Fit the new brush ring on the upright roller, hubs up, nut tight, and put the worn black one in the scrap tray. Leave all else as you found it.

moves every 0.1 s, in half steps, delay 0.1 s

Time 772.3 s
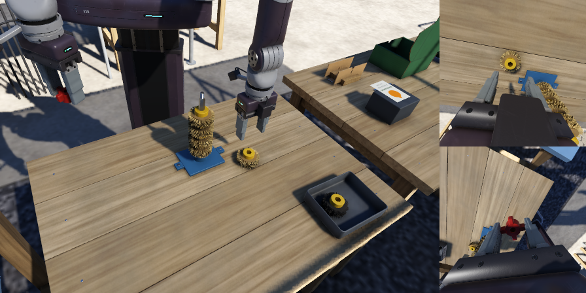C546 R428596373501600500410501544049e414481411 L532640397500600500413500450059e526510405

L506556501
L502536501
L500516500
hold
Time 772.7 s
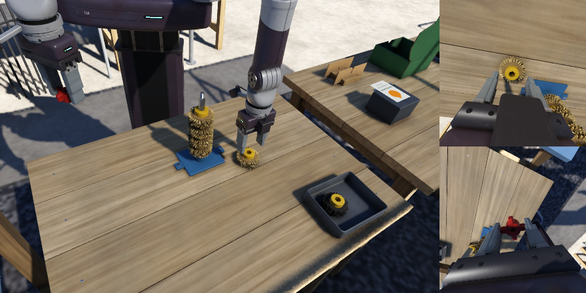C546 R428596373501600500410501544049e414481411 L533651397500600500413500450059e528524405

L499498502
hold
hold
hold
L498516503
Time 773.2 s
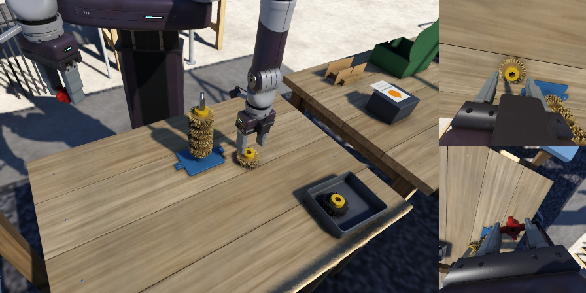C546 R428596374501600500410501544049e414481411 L533651397500600500413500450059e528525406

L499534506
L500536504
L501530503
L499518502
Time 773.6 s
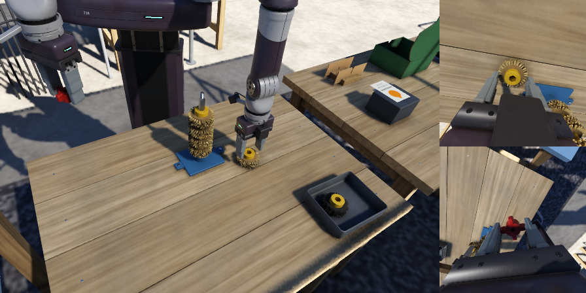C546 R428596373501600500410501544049e414481411 L533657397500600500413500450059e528530406

hold
hold
L499496502500500500464
hold
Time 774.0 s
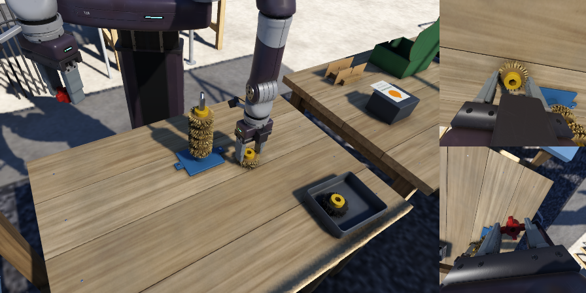C546 R428596373501600500410501544049e414481411 L533660397500600500413500450059e528533406

hold
hold
hold
hold
L499470502
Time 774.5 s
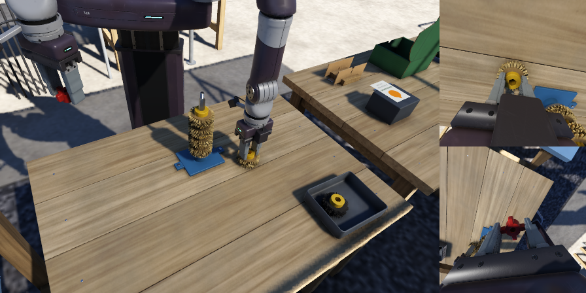C546 R428596373501600500410501544049e414481411 L533660397500600500413500450032e528533406

L497438501
L492414502
L486400503
L482394503
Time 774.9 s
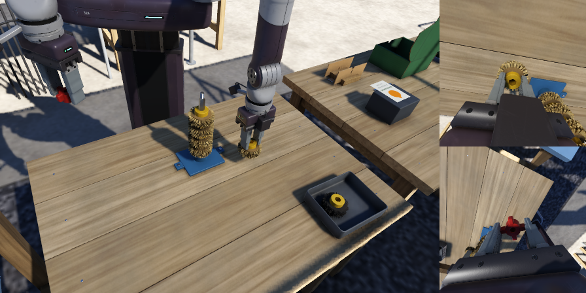C546 R428596373500600500410500544049e414481411 L532646397501600499414500450032e527522407

L476396504
L475396503
L476396502
L473398502
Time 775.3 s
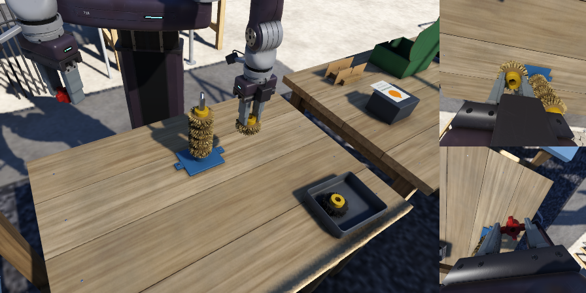C546 R428596373500600500410500544049e414481411 L528623397501600499413500450032e520501413

L470398503
L463406503
L457416502
L443430501
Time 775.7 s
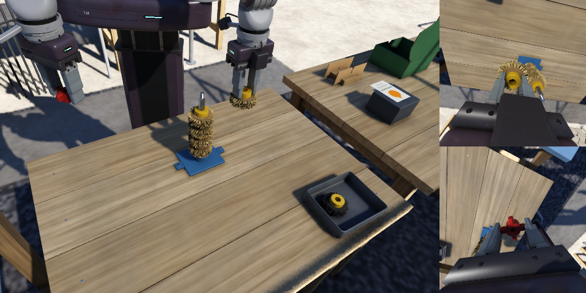C546 R428596374500600500410501544049e414481411 L522603397501600499413500450032e510484424

L430446500
Re499500502 L416466501e459472515
L408486501e462480498
L425508501e470498487
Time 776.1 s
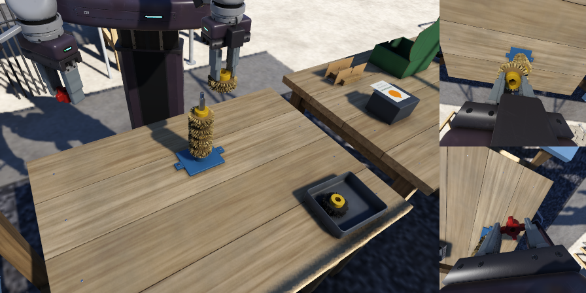C546 R428596374500600500410501544049e414481411 L506593397501600500414501450032e500475431

L447522503e479512480
L472518504e488512486
Le496504495
hold
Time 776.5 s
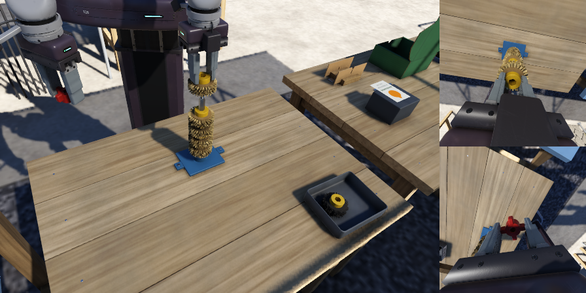C546 R427596373501600500410501544049e414481411 L497596397501600500413501450032e495476428

L499498502
L499500502
L499510502
L499520502
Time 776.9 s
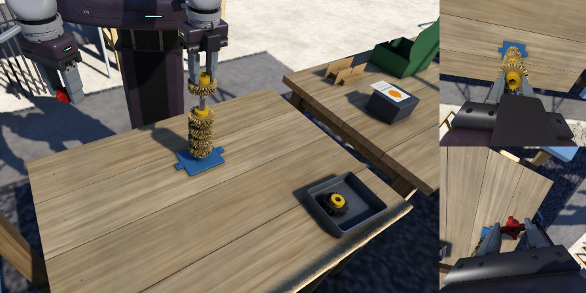C546 R427596374501600500410501544049e414481411 L497597397500600500413500450032e495476428

L499524502
L499526502
L499528502
L499526502
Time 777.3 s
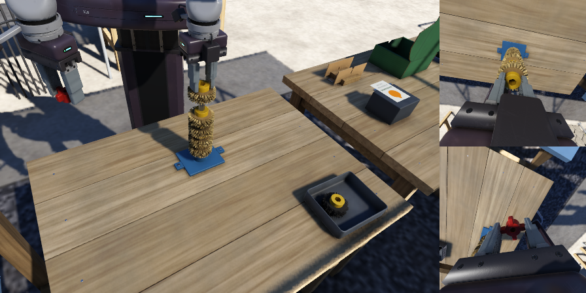C546 R427596373501600500410501544049e414481411 L497603397500600500413501450032e495480423

L499514502
L498504503
hold
hold
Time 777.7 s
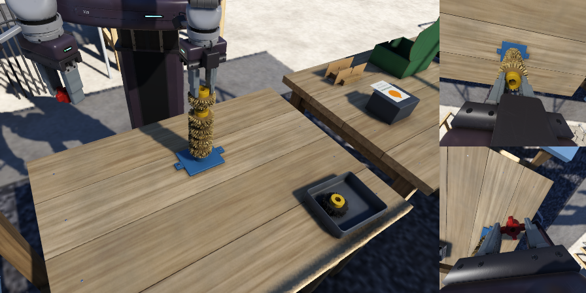C546 R428596373501600500410501544049e414481411 L497606397500600500413500450032e495482421

L499512502500498500500
L499528502
L499528502
L499520502499500502527
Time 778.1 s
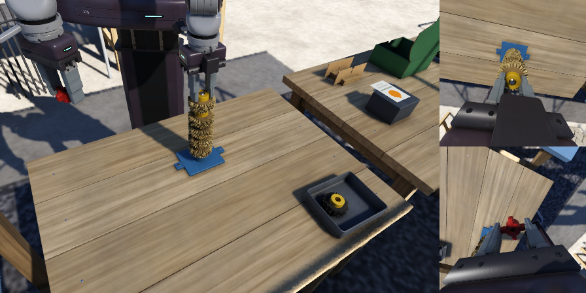C546 R427596373501600500410501544049e414481411 L497610397501600500414501449032e495485418

hold
hold
hold
L499500502
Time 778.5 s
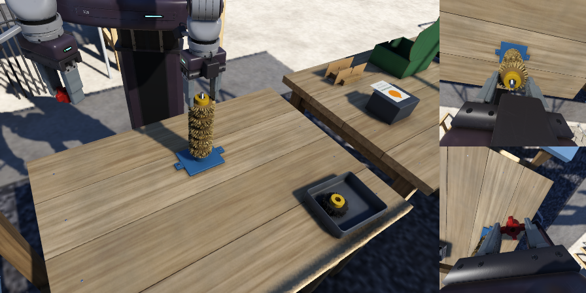C546 R427596374501600500410501544049e414481411 L497612397500600500414500449059e496487416

L499500502
hold
hold
R523498509500488500500 L499468502
R547498519500476500500 L502440504
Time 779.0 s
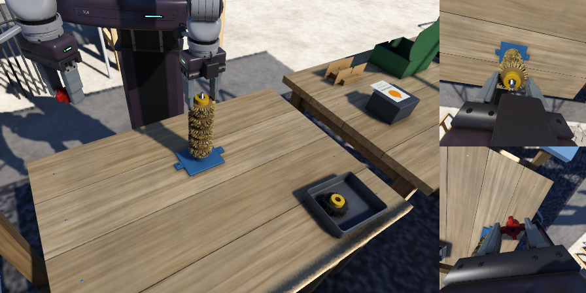C546 R427596373501600500410501544049e414481411 L497612397500600500414500449059e496487416

R571498529500464500500 L524436510
R588498532500458500500 L550446514
R595498532500454500500 L576466517501500498500
R595498532499452497500 L597484521
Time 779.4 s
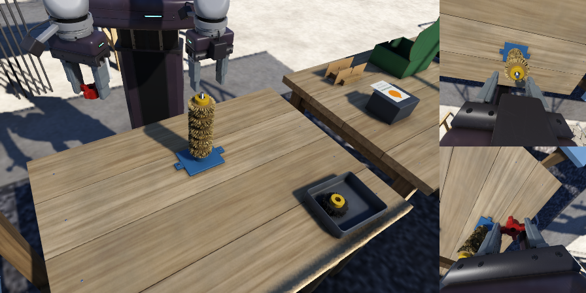C546 R442596378499600500402500521049e423482413 L502600398499600499414499449059e498478426

R593500532500452496500 L605490523
R593498532501454498500 L607492524
R593498535501454498500 L607494527
R593498535501452498500 L607494527
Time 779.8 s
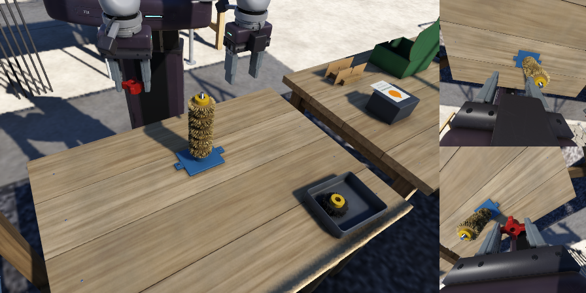C546 R462596385500600500401499486049e434484417 L523597402499600499414499449059e509477430

R592498534501452498500 L607492527
R593500532501454498500 L604492525
R588504532501454498500 L590494521
R580508529499458497500 L570496519
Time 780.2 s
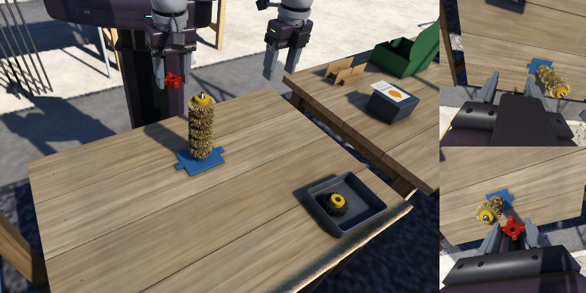C546 R483596392499600500412499452049e445489421 L546596407499600499414499449059e521479433

R559520522499468497500 L539496512
R538528514501480498500 L513496505
R516520508501490498500
hold
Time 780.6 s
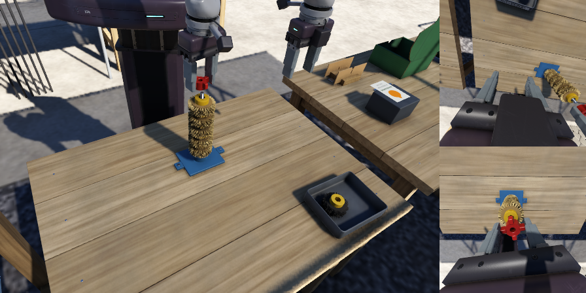C546 R497600397499600500427500432049e453496423 L556596409500600499414499449059e526480434

hold
hold
R500504500
R501512498
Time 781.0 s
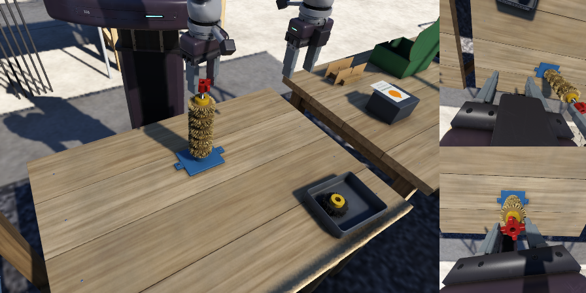C546 R498601397500600500428500431049e454497423 L556596409500600500414500449059e525480434

R498514499
R497512501
R497512501
R499510502
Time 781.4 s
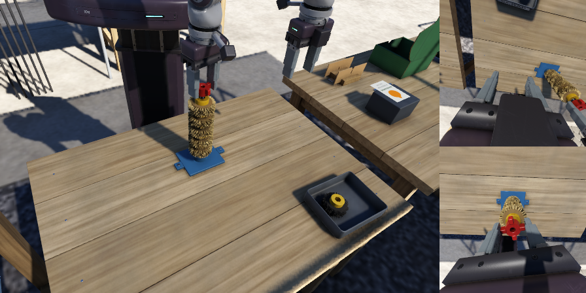C546 R498604397500600500428500431049e455499422 L556596409500600500414500449059e525480434

R499506502
hold
hold
R499504502498546499500
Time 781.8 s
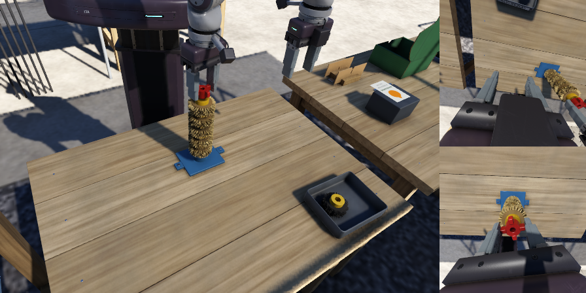C546 R498605397500600500428500431049e455499422 L556596409500600500414500449059e526480434

R499504502498592499500
R499504502498608499500
R499504502498610499500
R501502503498612499500
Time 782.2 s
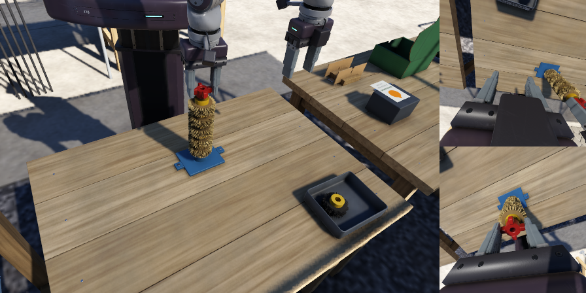C546 R498605397500600500403500478049e455499422 L556596409500600500414500449059e526480434

R501502503498612499500
R501502503500610500500
R501502503500610500500
R501502503500612500500
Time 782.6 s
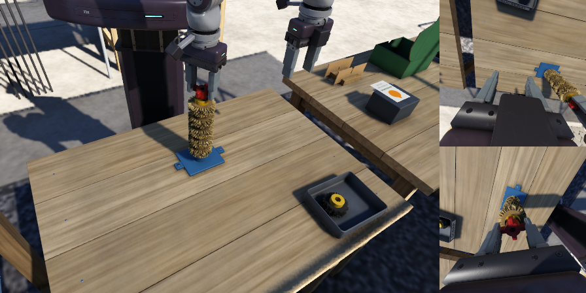C546 R498606397501600500418500557049e455499422 L556596409500600500414500449059e526480434

R502502501500610500500
R502502501500610500500
R502502501500610500500
R502502501500610500500
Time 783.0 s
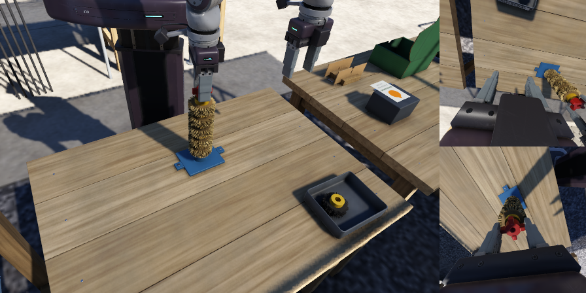C546 R497606397501600500486500599049e455499422 L556596409500600500414500449059e526480434

R502502501500612500500
R502502501500612500500
R502502501500610500500
R503502499500610500500
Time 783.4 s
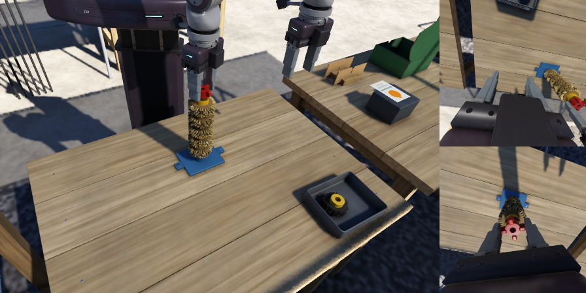C546 R498606397501600500564500577049e455499422 L556596409500600500414500449059e526480434

R503502499500612500500
R501502498500610500500
R501502498500610500500
R501502498500612500500
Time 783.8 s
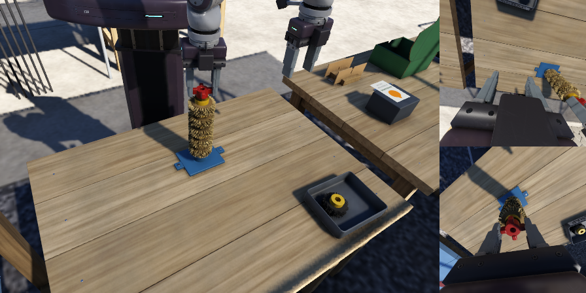C546 R498606397500600500600500506049e455500422 L556596410500600500414500449059e526480434

R500502500500610500500
R500502500500610500500
R500502500500610500500
R500500500500610500500
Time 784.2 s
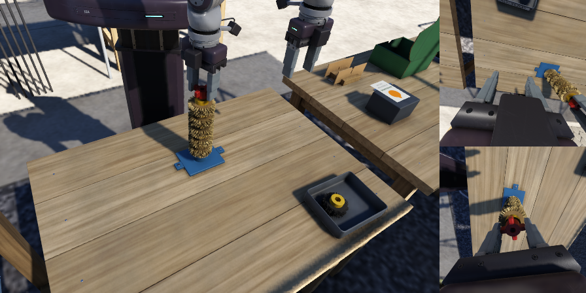C546 R498606397500600500572500430049e455500422 L556596409500600500414500449059e526480434

R500500500500604500500
R500500500500566500500
hold
hold
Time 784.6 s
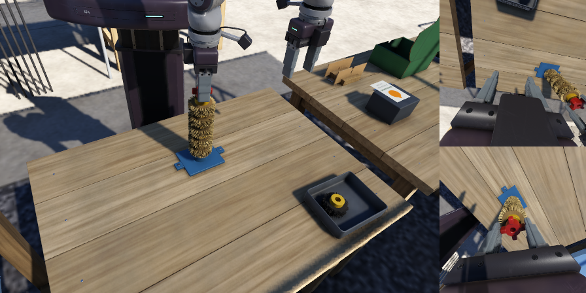C546 R498606397500600500512500401049e455500422 L556596409500600500414500449059e526480434

hold
R499500502500502500517
hold
R497500501500500500500
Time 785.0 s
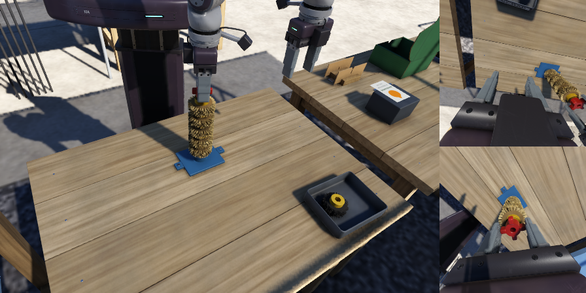C546 R498606397500600500510500400065e455500422 L556596409500600500414500449059e526480434

hold
R496498502500474500500
R498498503500430500500
R499498502500400500500
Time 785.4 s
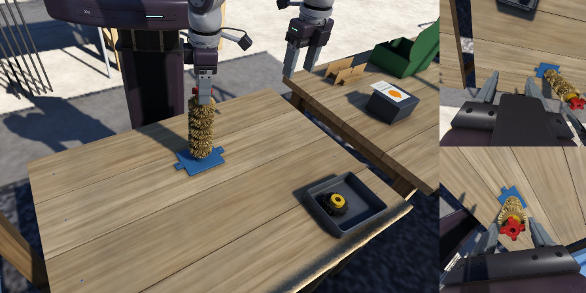C546 R498606397500600500517500401066e455500422 L556596409500600500414500449059e525480434

R499500502500392500500
R497500501500390500500
R497498501500388500500
R497498501500390500500
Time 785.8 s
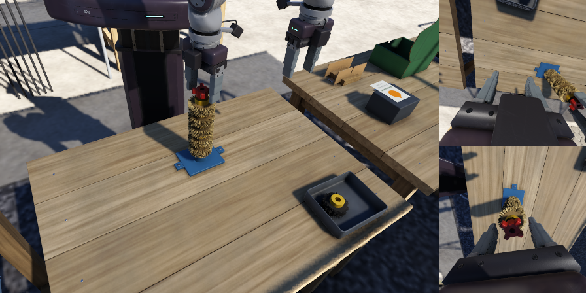C546 R498606397500600500582500442066e455500422 L556596409500600500414500449059e525480434

R499498502500390500500
R499498502500390500500
R496498502500390500500
R496498502500390500500
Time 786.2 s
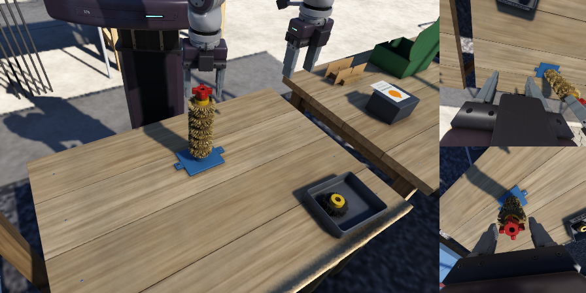C546 R498606397500600499598500522066e455500422 L556596409500600500414500449059e525480434

R499498502500390500500
R499498502500390500500
R497498501500390500500
R497498501500390500500
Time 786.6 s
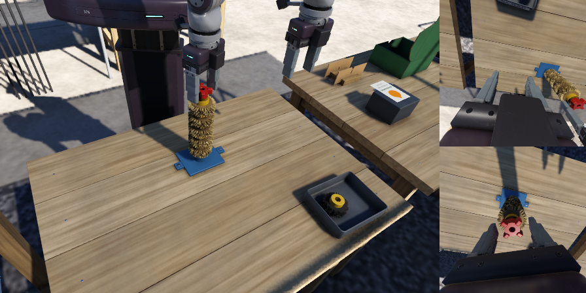C546 R498606397501600500549500587066e455500422 L556596409500600500414500449059e525480434

R499498502500390500500
R499498502500390500500
R499498502500390500500
R497498501500390500500
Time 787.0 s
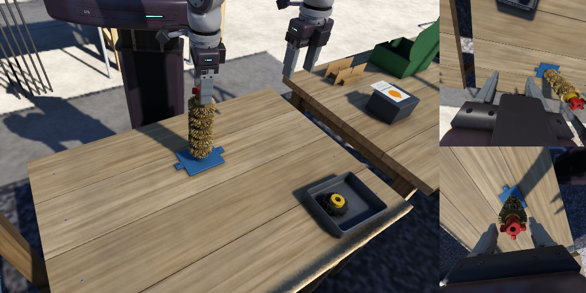C546 R498606397501600500469500595066e455500422 L556596409500600500414500449059e525480434

R496498502500390500500
R496500502498390499500
R499500502498390499500
R499496502500406500500
